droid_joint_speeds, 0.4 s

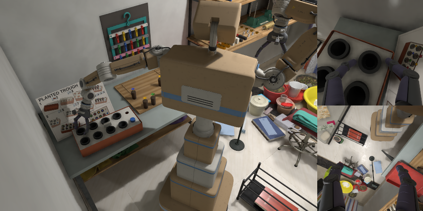R joints 153 33 -113 115 -83 52 74, 291 -251 468, 0 0 -100, 0 100 0, 126, tips 0 -74 146, 0 74 147. L joints 99 131 -141 55 -58 -14 -76, -305 693 84, -54 8 -84, 16 99 -1, 70, tips 0 45 146, 0 -42 146. Torso joints 600. Base. Camera -948 -227 1127, 66 36 -66, 44 -90 -5

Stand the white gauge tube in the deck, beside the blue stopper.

[0.00, 0.00, 0.00, 0.00, 0.00, 0.00, 0.00, 0.00, 0.000, 0.000, 0.000, 0.000, 0.000, 0.000, -0.35, 0.07, 0.30, 0.28, -0.10, 0.04, 0.10, 0.47, 0.000, -0.008, 0.000, 0.000, 0.003, 0.001, 0.000, 0.000, 0.000, 0.000]
